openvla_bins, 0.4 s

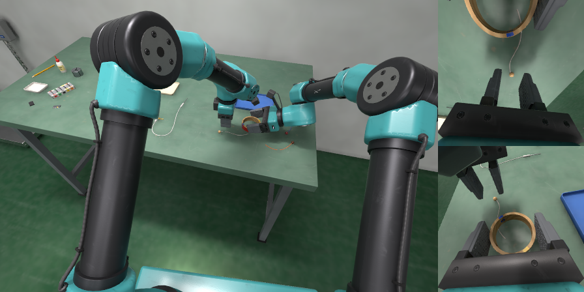R 132 -98 856, -89 7 44, 25 -74 62, 74. L 29 -99 838, 0 64 77, -16 76 -63, 33. Camera 1497, 0 -64 -77

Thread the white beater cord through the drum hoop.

170 144 116 128 150 155 186 167 147 137 128 116 114 88
